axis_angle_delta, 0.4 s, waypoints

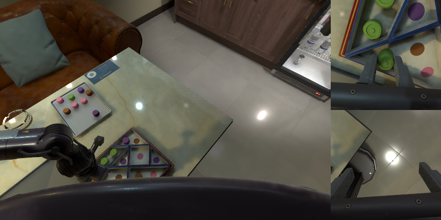R 457 -437 484, 1 0 -100, 0 -100 0, 110. L 232 241 48, 0 0 -100, -41 -91 0, 28. Base. Camera 122 -2 698, 52 -1 -86, -2 -100 0

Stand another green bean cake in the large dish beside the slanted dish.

right position: 0.0 0.0 0.0
left position: -0.1 0.0 -1.2; rotation: 0.14 0.96 -0.24 0.1; gripper: 3.1
base: 0.0 0.0 0.0
